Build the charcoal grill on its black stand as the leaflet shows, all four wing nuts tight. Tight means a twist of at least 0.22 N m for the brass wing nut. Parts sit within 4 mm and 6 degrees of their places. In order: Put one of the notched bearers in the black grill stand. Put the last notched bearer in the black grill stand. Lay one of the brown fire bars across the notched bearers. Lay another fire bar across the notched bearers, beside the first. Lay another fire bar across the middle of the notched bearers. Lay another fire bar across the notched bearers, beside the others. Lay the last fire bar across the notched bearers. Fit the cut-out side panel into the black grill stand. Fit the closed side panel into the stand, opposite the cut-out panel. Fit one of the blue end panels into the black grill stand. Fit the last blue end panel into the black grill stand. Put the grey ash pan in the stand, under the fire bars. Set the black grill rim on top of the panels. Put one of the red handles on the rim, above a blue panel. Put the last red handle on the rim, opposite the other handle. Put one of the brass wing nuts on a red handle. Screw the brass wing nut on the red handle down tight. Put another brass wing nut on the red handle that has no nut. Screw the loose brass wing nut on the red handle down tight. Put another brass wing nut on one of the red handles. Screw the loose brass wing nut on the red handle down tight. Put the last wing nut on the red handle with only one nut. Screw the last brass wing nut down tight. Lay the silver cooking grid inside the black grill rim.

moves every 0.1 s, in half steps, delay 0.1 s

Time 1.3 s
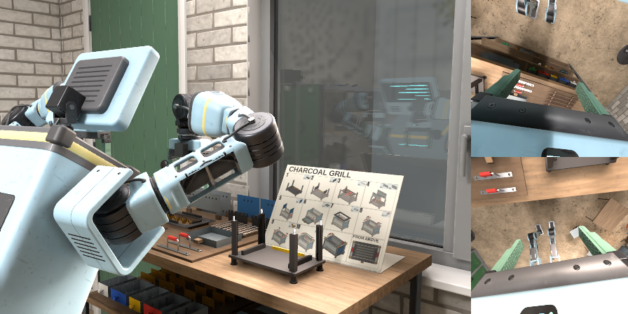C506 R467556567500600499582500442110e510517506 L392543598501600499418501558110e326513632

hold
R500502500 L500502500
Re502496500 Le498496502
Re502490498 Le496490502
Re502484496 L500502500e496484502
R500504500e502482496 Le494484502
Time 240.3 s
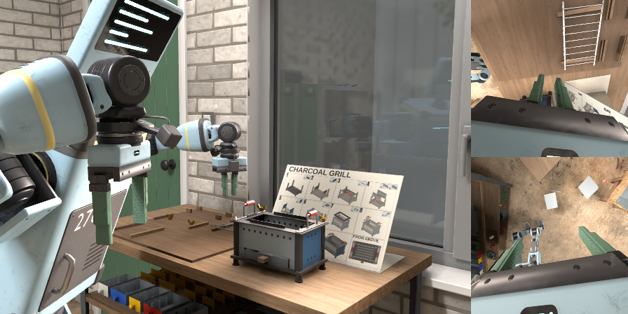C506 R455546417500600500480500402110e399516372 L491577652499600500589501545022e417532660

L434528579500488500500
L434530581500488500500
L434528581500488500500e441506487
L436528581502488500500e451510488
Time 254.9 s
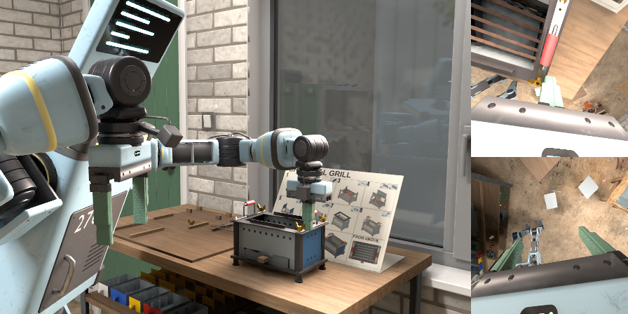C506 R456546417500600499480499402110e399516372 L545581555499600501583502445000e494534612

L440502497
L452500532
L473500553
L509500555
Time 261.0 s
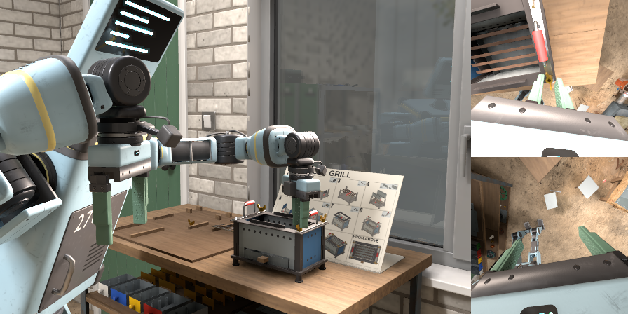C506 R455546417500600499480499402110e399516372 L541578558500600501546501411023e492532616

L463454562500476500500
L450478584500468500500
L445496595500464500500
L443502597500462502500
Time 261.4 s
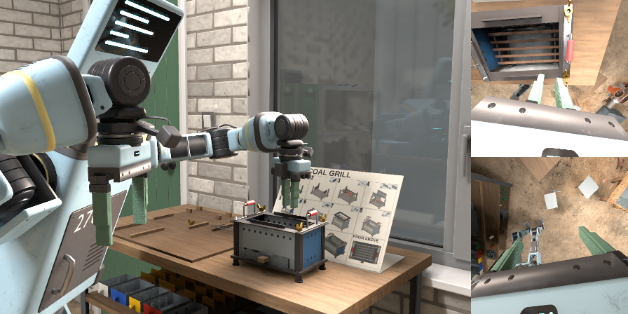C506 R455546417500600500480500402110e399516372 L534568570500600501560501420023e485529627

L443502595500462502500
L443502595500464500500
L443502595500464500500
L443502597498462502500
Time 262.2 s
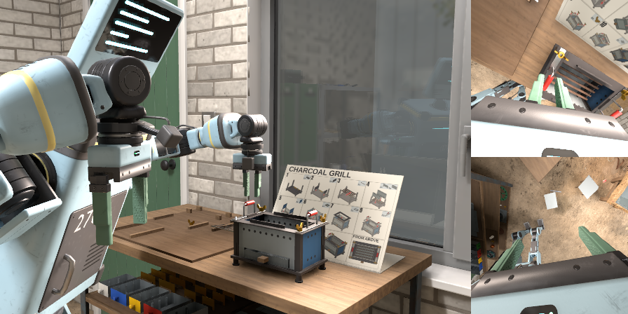C506 R455546418500600500480500402110e399516372 L509569612500600500594500465023e447531655

L445526593500464502500e407506521
L447532592500464500500
L447536592500466500500
L447538592502466500500
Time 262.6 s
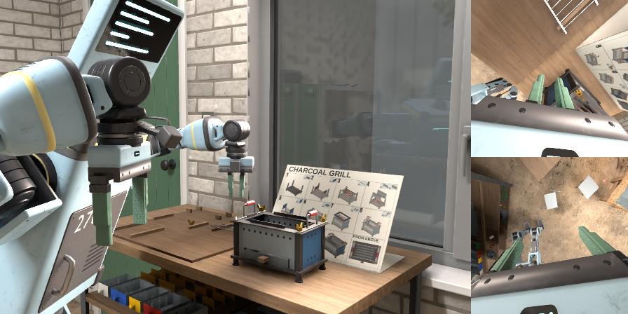C506 R455546417500600500480500402110e399516372 L497574632500600499600500491023e426531660

L447538592500466500500e422502498
L448538590500464500500e430504495
L447538592500464500500e436502493
L447538592502466500500e442500491
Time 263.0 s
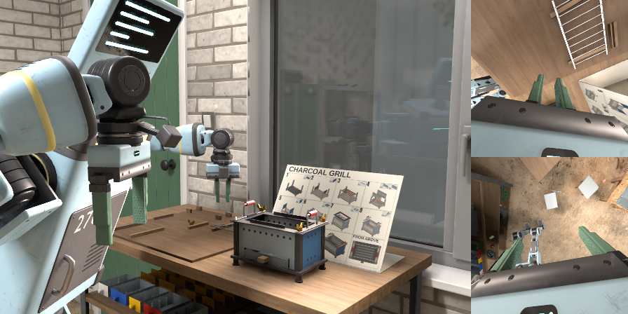C506 R455546417500600500480500402110e399516372 L486582652500600499598500518023e409531660

L447536592502466500500e454500492
L448538590500466500500e462502492
L448536590500466500500e468504492
L445538591500464500500e474506493
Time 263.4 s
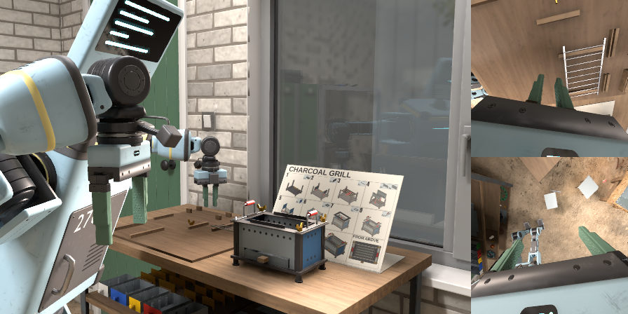C506 R455546417500600500480500402110e399516372 L474590672500600500591500542023e398532658

L447538592502464500500e484506495
L450536590502466500500e492508498
L454532578502470500500
L465526560502478500500
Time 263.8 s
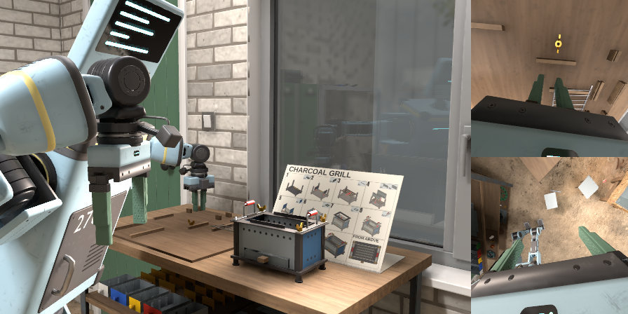C506 R455546417500600500480500402110e399516372 L463598692500600500576500565023e395533657

L480516539502486500500
L493506516
L498500502
L498498500500500500500
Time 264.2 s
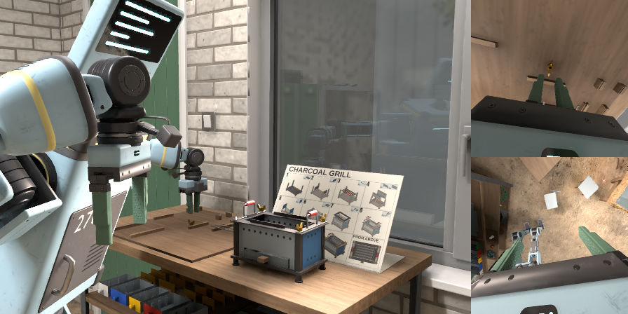C506 R455546418500600500480500402110e399516372 L458602701500600500568500573023e395534657

L500500500
hold
L498508502
L492520508500498500500
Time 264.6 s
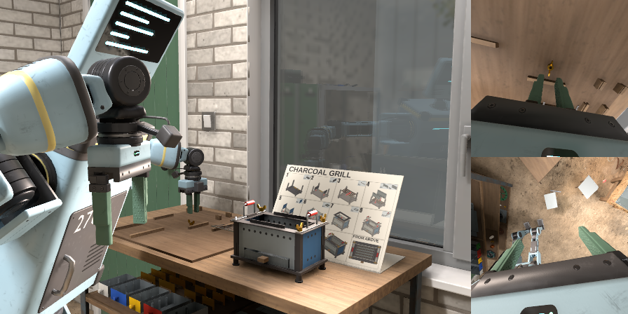C506 R455546417500600499480500402110e399516372 L458602701500600500568500573023e395534657

L490534509
L494542508
L496542504
L500536500
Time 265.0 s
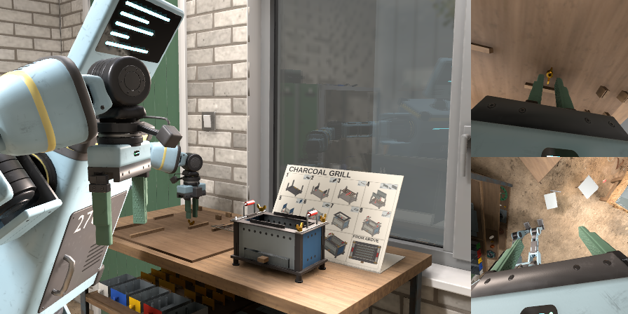C506 R455546417500600499480500402110e399516372 L456608703500600500567500574023e396536657

L500522500
L500510500
hold
hold
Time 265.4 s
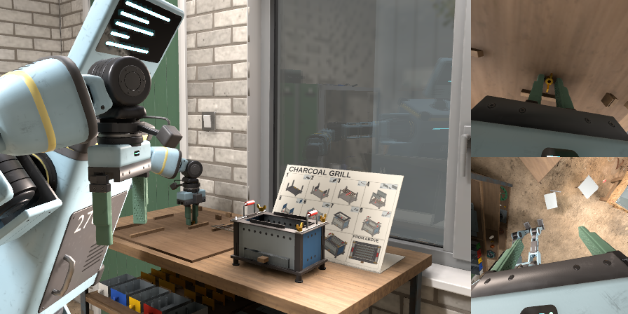C506 R455546417500600499480500402110e399516372 L456614703500600500567500574023e397537657

hold
L500498500500500500477
hold
L500500500
hold
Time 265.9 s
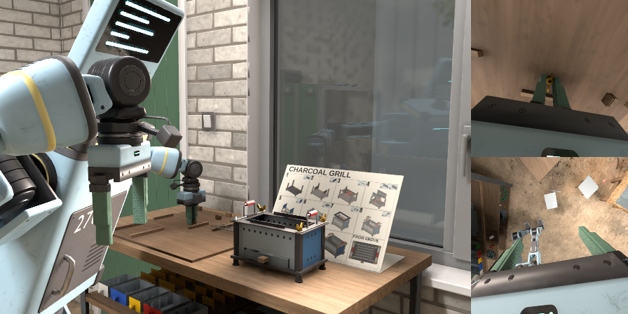C506 R455546417500600499480500402110e399516372 L456614703500600500567500574013e397537657

L502486498
L502460494e492494500
L513444477e486490497
L529444443500504500500e486486497
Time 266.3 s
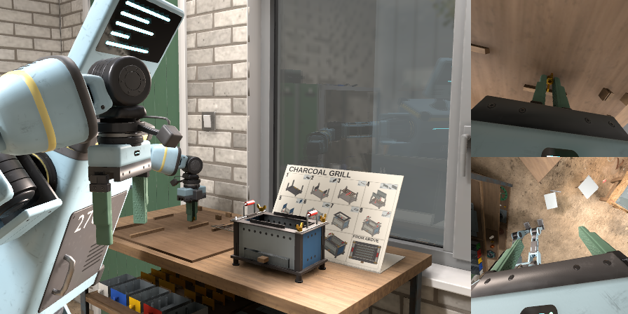C506 R455546418500600499480499402110e399516372 L456608702500600500567500574013e396536657

L542452422500506502500
L548458412498506500500
L549462408498506500500
L549464408498508500500e512496503
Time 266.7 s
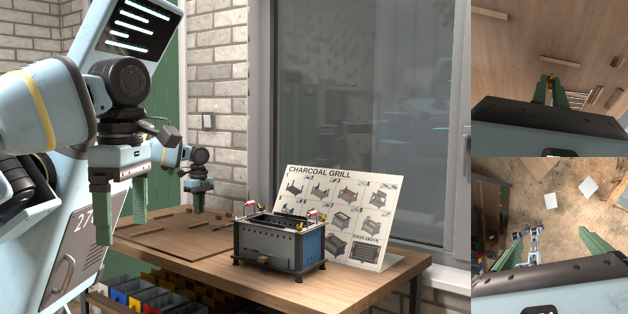C506 R455546417500600499480499402110e399516372 L465598685500600500570500571013e394533657

L547462408498508500500e520500505
L547462408498506500500e526498507
L545462408498506500500e532494508
L543464406500508500500e538498508
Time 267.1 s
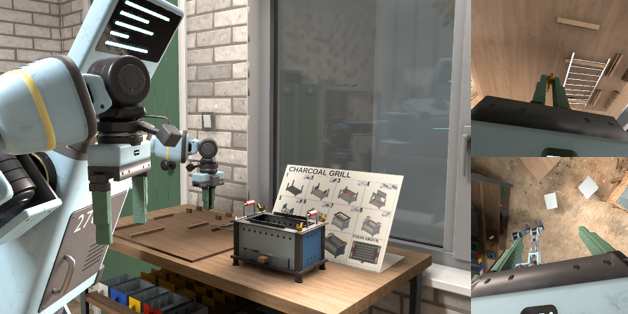C506 R455545417500600499480499402110e399516372 L476590665500600500574500567013e397532658

L539464406500508500500e544502508
L539460406498506500500e552500509
L535462404498506500500e560500507
L533464404500506500500e564500505
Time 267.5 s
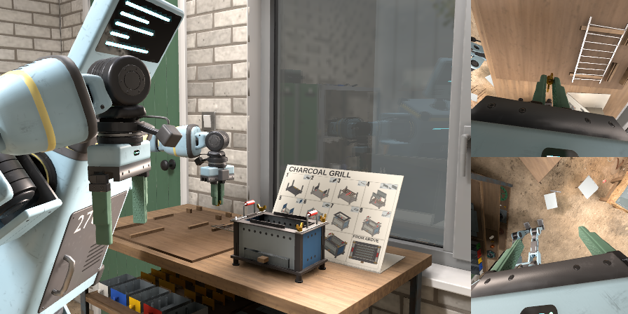C506 R455546417500600499480499402110e399516372 L484582644500600500577500563013e407531659

L533462404500506500500e572502504
L529464403498508502500
L529464403498508500500
L527468401500506500500
